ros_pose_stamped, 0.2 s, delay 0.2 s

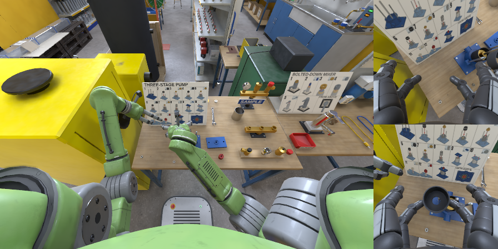R 456 50 220, 70 15 -70, 21 -98 -1, 125, tips 18 -72 147, 18 69 145, -18 35 147, -18 -33 147. L 527 214 231, 41 -29 -86, -57 -82 0, 126, tips 18 85 141, 18 -84 142, -18 -39 147, -18 39 147. Base. Head 0 55. Camera 104 1 751, 57 0 -82, 0 -100 0
right_pose: {position: {x: 0.4563, y: 0.0498, z: 0.2198}, orientation: {x: -0.917, y: -0.095, z: -0.385, w: 0.043}}
right_gripper: {position: 0.1247}
right_thumb: {thumb_x: 0.0184, thumb_y: -0.0718, thumb_z: 0.1469}
right_index: {index_x: 0.0184, index_y: 0.0689, index_z: 0.1453}
right_middle: {middle_x: -0.0184, middle_y: 0.0345, middle_z: 0.1469}
right_ring: {ring_x: -0.0184, ring_y: -0.0331, ring_z: 0.1470}
left_pose: {position: {x: 0.5270, y: 0.2136, z: 0.2309}, orientation: {x: 0.921, y: -0.289, z: 0.249, w: 0.078}}
left_gripper: {position: 0.1261}
left_thumb: {thumb_x: 0.0184, thumb_y: 0.0855, thumb_z: 0.1409}
left_index: {index_x: 0.0184, index_y: -0.0842, index_z: 0.1417}
left_middle: {middle_x: -0.0184, middle_y: -0.0389, middle_z: 0.1467}
left_ring: {ring_x: -0.0184, ring_y: 0.0392, ring_z: 0.1466}
base: {forward: 0.0000, left: 0.0000, turn_left: 0.000}
head: {pan: 0.001, tilt: 0.959}

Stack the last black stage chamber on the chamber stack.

right_pose: {position: {x: 0.4747, y: -0.0036, z: 0.2269}, orientation: {x: -0.922, y: -0.003, z: -0.386, w: 0.003}}
right_gripper: {position: 0.1249}
right_thumb: {thumb_x: 0.0184, thumb_y: -0.0717, thumb_z: 0.1469}
right_index: {index_x: 0.0184, index_y: 0.0684, index_z: 0.1457}
right_middle: {middle_x: -0.0184, middle_y: 0.0241, middle_z: 0.1454}
right_ring: {ring_x: -0.0184, ring_y: -0.0222, ring_z: 0.1450}
left_pose: {position: {x: 0.5269, y: 0.2138, z: 0.2310}, orientation: {x: 0.921, y: -0.289, z: 0.249, w: 0.078}}
left_gripper: {position: 0.1259}
left_thumb: {thumb_x: 0.0184, thumb_y: 0.0862, thumb_z: 0.1412}
left_index: {index_x: 0.0184, index_y: -0.0850, index_z: 0.1420}
left_middle: {middle_x: -0.0184, middle_y: -0.0388, middle_z: 0.1468}
left_ring: {ring_x: -0.0184, ring_y: 0.0388, ring_z: 0.1464}
base: {forward: 0.0000, left: 0.0001, turn_left: 0.000}
